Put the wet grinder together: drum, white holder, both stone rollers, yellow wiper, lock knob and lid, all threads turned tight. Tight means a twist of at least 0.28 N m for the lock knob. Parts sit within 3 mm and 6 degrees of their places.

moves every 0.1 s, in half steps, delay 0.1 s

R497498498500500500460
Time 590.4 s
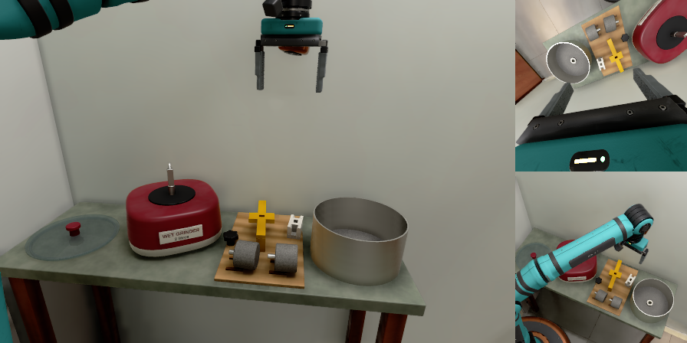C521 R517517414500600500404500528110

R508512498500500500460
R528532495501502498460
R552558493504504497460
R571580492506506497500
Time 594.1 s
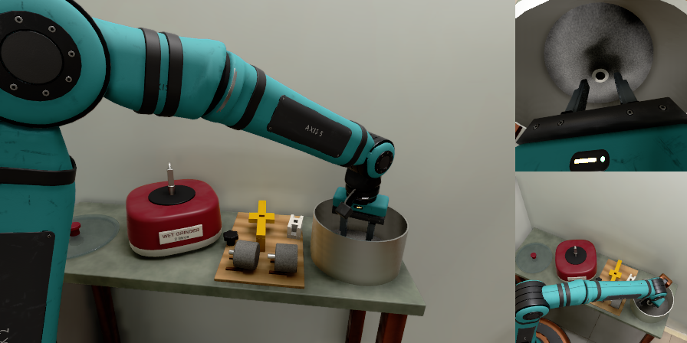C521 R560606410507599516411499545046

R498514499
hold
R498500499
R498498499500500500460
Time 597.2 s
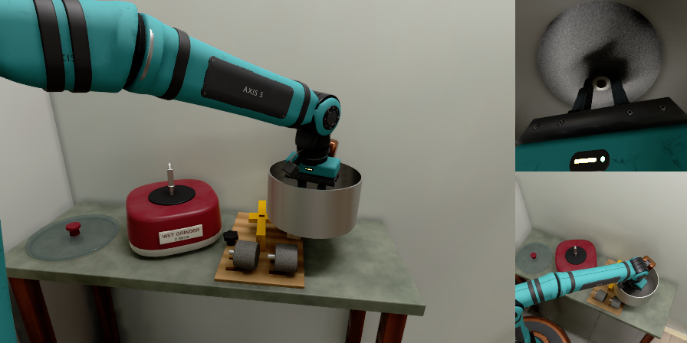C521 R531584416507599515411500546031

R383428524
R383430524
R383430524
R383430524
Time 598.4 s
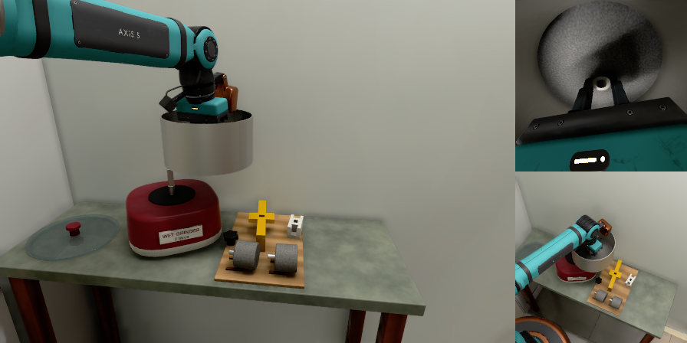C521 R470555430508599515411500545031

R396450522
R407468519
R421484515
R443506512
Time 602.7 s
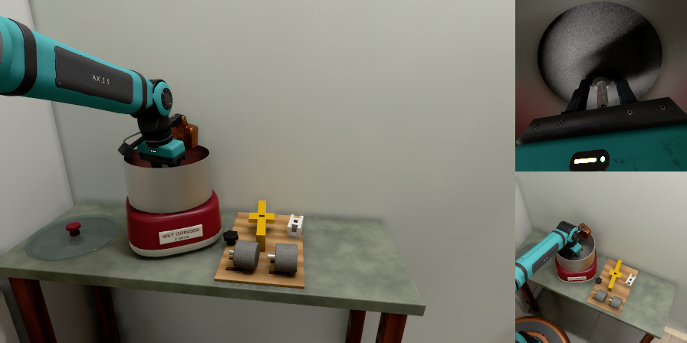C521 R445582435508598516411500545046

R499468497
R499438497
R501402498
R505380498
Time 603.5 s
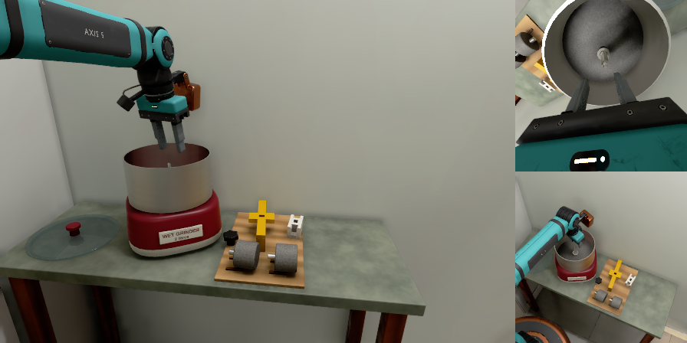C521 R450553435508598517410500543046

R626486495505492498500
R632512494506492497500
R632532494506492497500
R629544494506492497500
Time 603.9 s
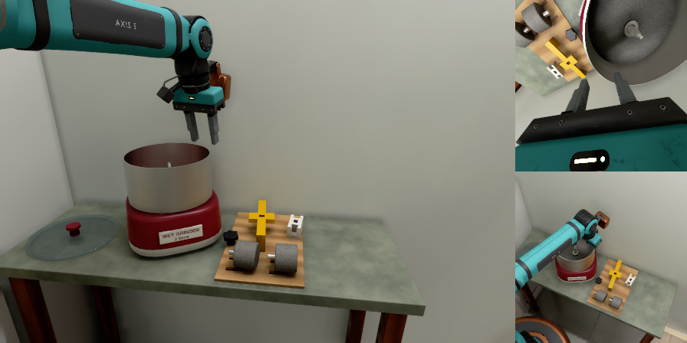C521 R472551435508597521408499538046

R628552496506492497500
R626556495506492497500
R625558494507492495500
R622562495507492495500
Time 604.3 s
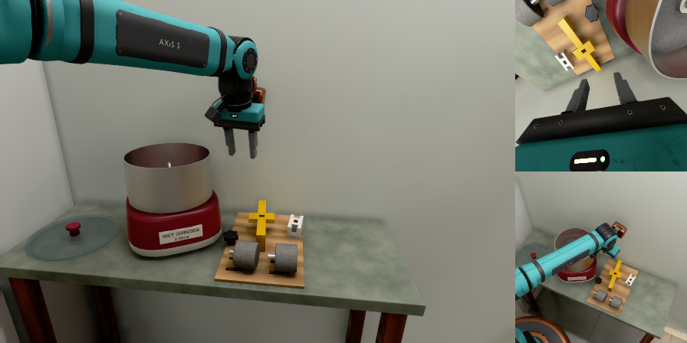C521 R495560434507596526406498533046

R617570496507492495500
R612578496506492497500
R600590497506492497500
R587600496506492497500
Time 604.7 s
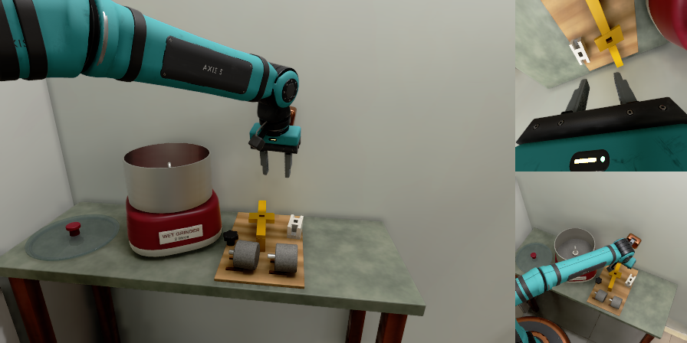C521 R516573434508595530404499528046

R562604496505494496500
R540598497503496495500
R519580499502498497500
R505558498
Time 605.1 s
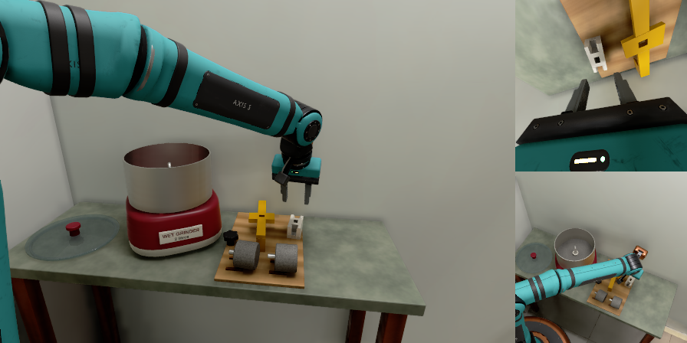C521 R527591434508594533403500525046

R499532497
R498514499
hold
hold
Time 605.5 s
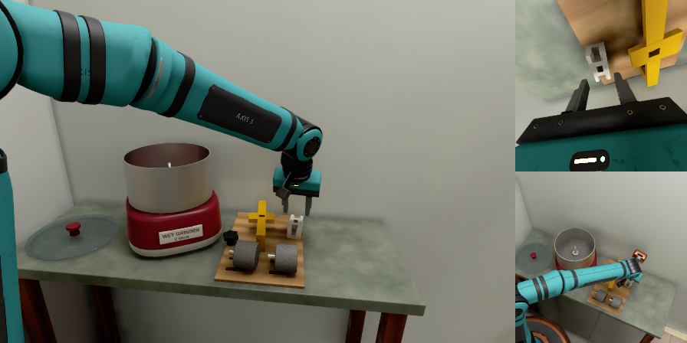C521 R528597434508594533403500525046

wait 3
R497496498
hold
hold
R497514498
R496532500
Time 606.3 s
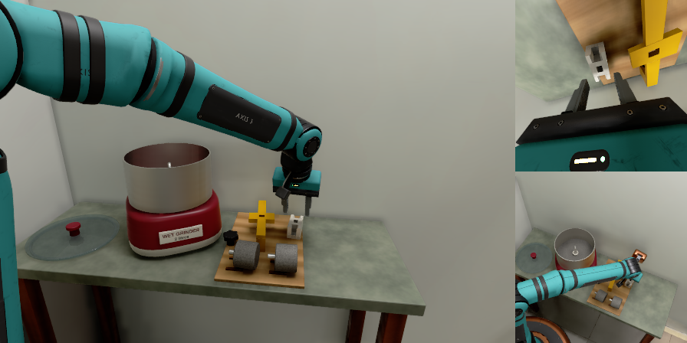C521 R528597434509594533403500525046

R496548500
R498552499500498500500
R498546499
R498534499
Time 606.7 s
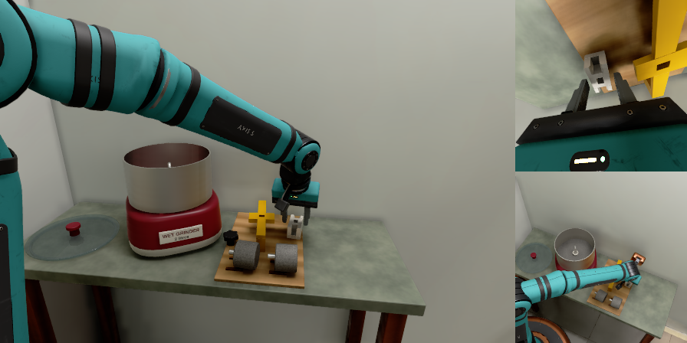C521 R527606434508594533403500524046

R498520499
hold
hold
R497496498500500500483
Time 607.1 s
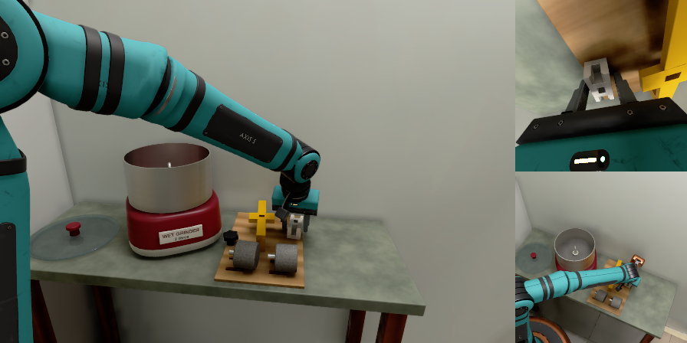C521 R527610434508594533403500524046

hold
hold
R498496499500500500492
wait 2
R498468499
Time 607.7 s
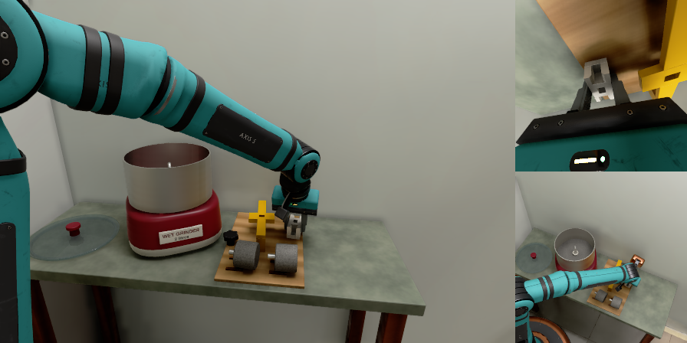C521 R527610434508594533403500524033

R497438498498496499500
R493400496495482497500
R485380494491466495500
R474368493488450493500
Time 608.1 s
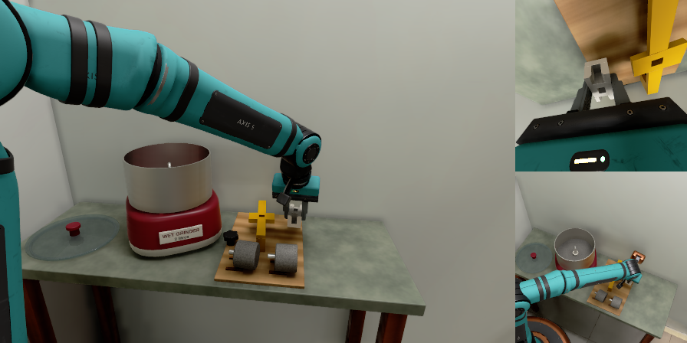C521 R527599433507595532402501518033

R464368491485438494500
R450374488482432495500
R435380484484428496500
R415392480486428497500
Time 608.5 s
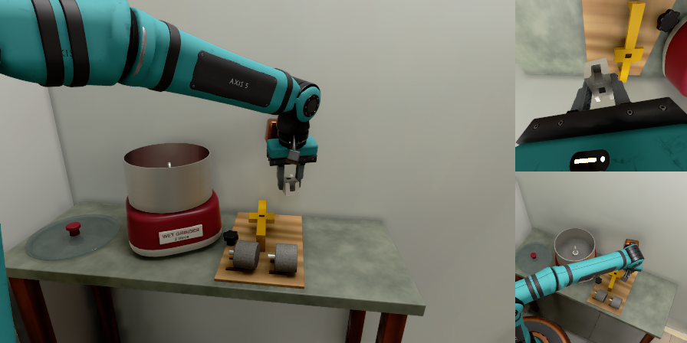C521 R520576432500597524402505480033

R400404478487426499500
R386420478487426502500
R380428481491426504500
R375434485492428507500
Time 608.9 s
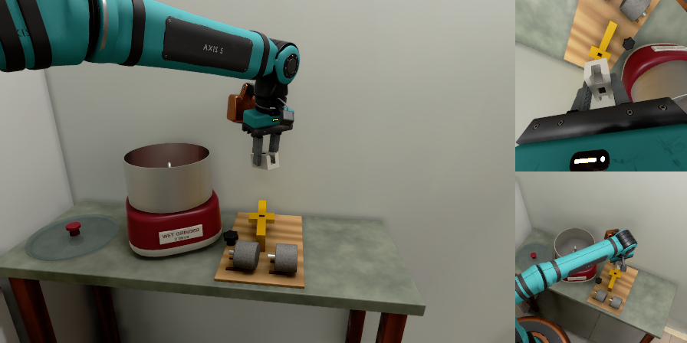C521 R503560428492599515421503439033

R374434492493428508500
R374436500494426510500
R374434508496426511500
R377436516498426512500
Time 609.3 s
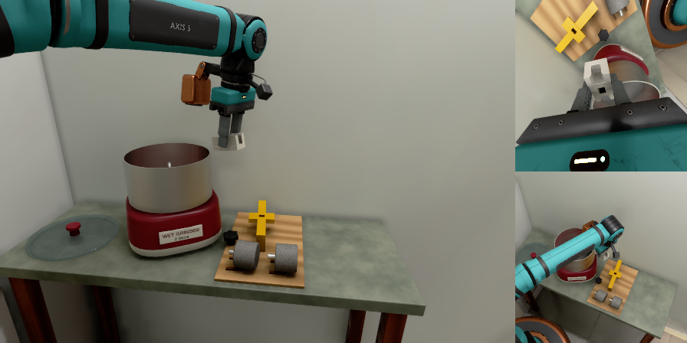C521 R481548427484599505456498410033

R377438523499428513500
R377452527500428516500
R379472531502430517500
R393516527503434520500
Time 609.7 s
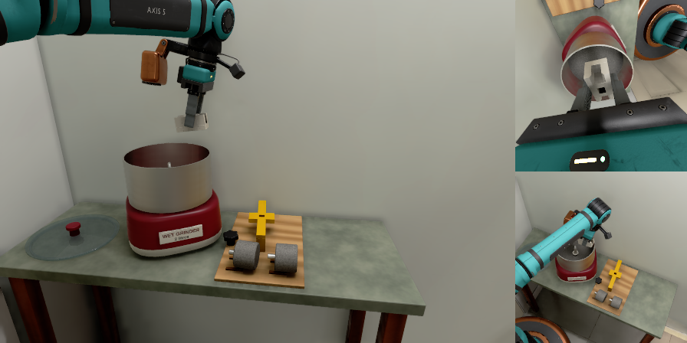C521 R460539431476597496499495400033

R414558523504440518500
R442588513503452515500
R467596507503468511500
R486580501503482506500
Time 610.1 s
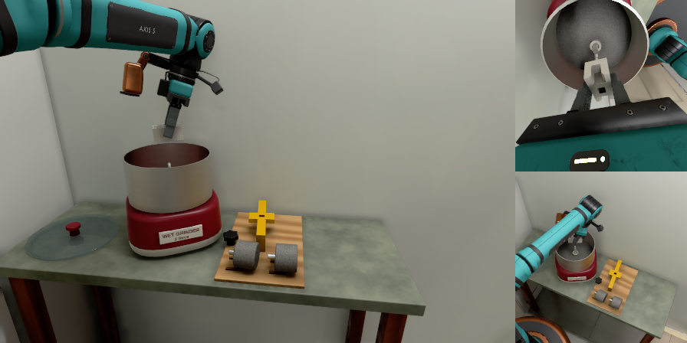C521 R446549435470594488534499406033

R494558499
R498530499
R500512500500500500500
hold
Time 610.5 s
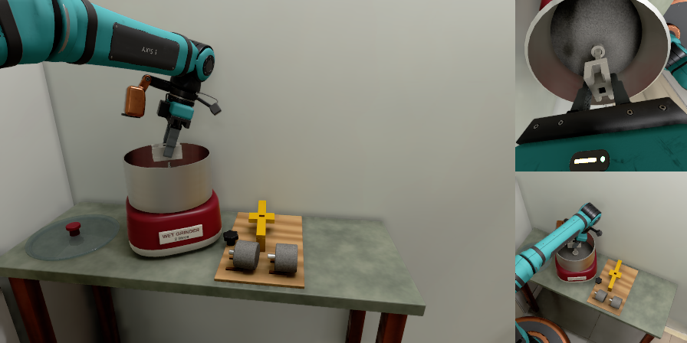C521 R444559435468594487539500408033

hold
R499498497
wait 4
R501498498
hold
hold
hold
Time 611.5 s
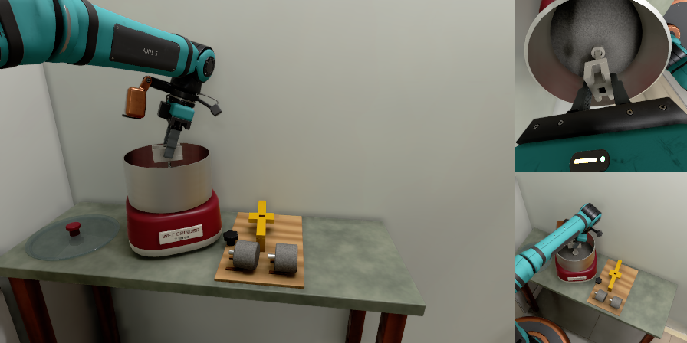C521 R445559435468594487538500408033

R501508498
R501520498
R501530498
R501532498
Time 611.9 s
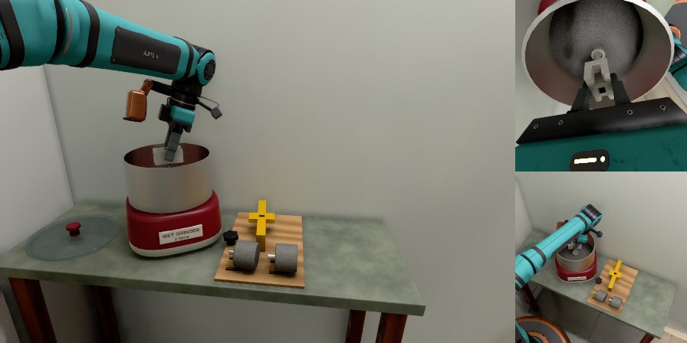C521 R445562435468594487538500408033

R501532498
R499532497
R499532497
R499532497
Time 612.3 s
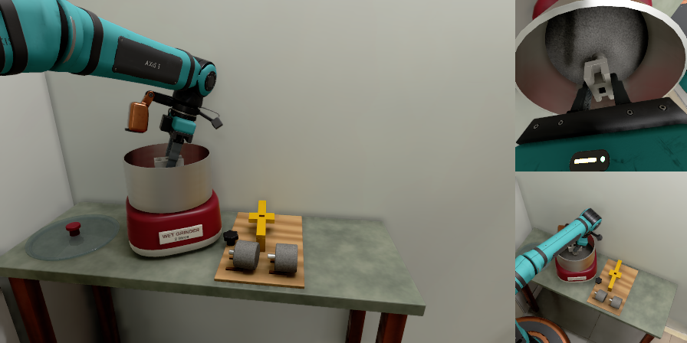C521 R445568435468594487538500408033

R499532497
R499530497
R499528497
R499524497
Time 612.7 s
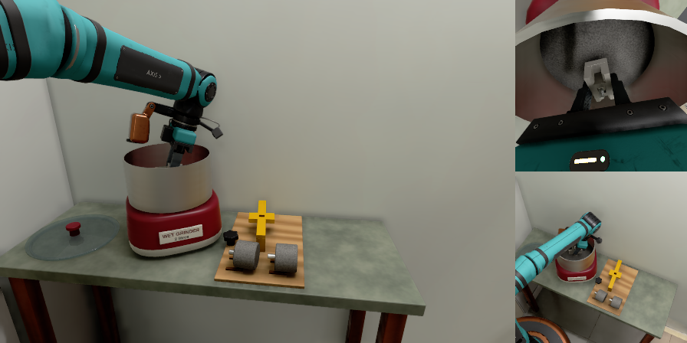C521 R445574435468594487538500408033

hold
R499504497
hold
hold
R499498497
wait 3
R499498497500500500511
hold
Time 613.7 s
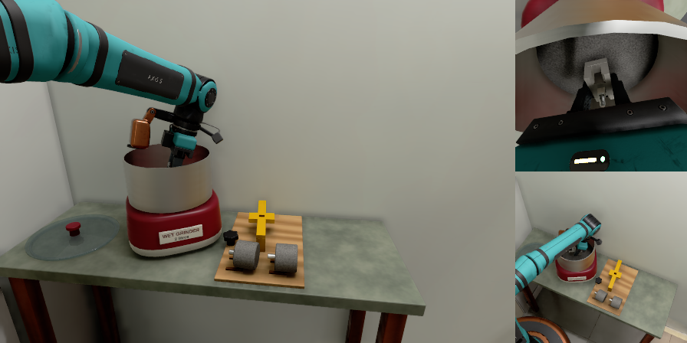C521 R445577435468594487538500408033

hold
hold
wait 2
R500488500
R500464500
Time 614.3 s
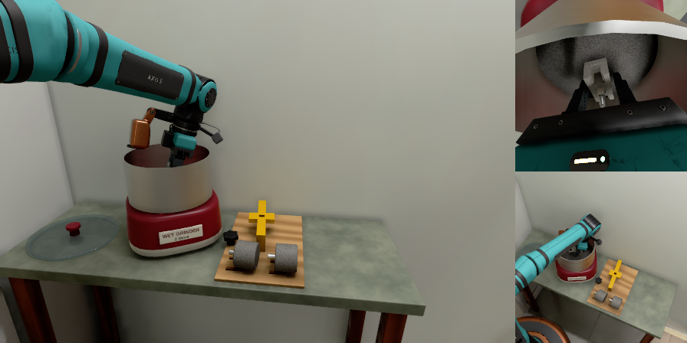C521 R445577435468594487538500408044

R502436497
R508408491500504496500
R520394481502510492530
R542398466504518489500
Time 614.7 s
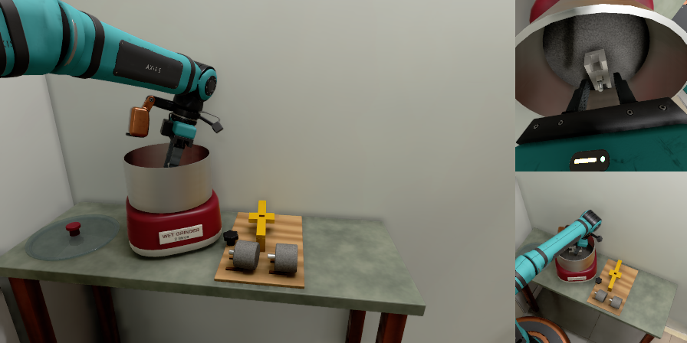C521 R446568435469594487538500407044

R563418448506522485500
R582444436507526483500
R591470427507526483500
R596490423507528483500
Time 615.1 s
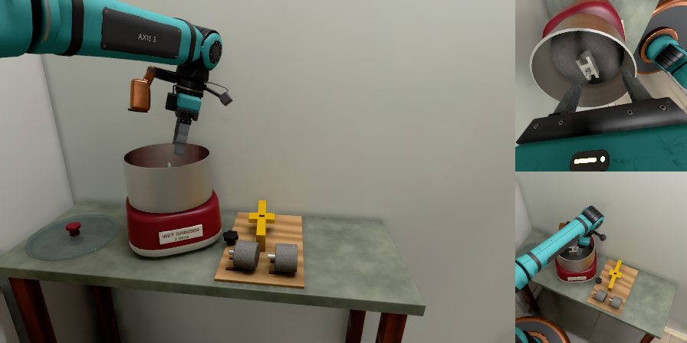C521 R455552427475597494526500403074

R597506421507528483500
R597518421509528484500
R595532425510526483500
R591548427510526483500
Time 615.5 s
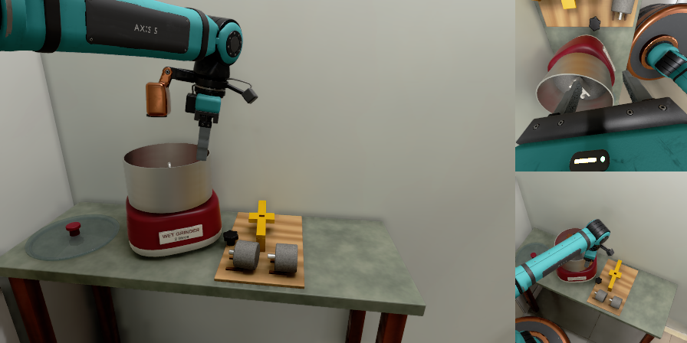C521 R473552414484599502509504400074

R583564434512528484500
R573580442512528486500
R561596452512528486500
R547608465512526486500
